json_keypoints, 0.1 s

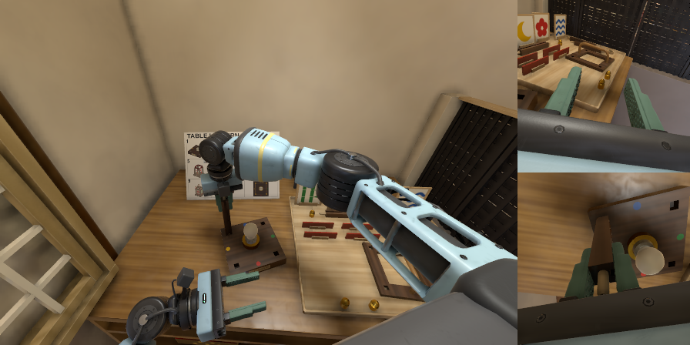R 560 -57 1016, 0 0 -100, 2 -100 0, 21. L 294 -81 1007, -7 -100 0, -100 7 0, 52. Base. Camera 106 -26 1453, 78 -25 -57, -30 -95 0
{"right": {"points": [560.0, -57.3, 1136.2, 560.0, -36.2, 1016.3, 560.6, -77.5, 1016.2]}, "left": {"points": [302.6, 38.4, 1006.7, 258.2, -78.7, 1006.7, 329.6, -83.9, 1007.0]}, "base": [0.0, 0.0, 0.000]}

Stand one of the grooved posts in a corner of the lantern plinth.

{"right": {"points": [560.3, -57.4, 1136.2, 559.9, -24.7, 1016.4, 560.9, -89.1, 1016.1]}, "left": {"points": [302.8, 38.3, 1006.7, 258.4, -78.8, 1006.7, 329.8, -83.9, 1006.9]}, "base": [-0.2, 0.2, 0.000]}
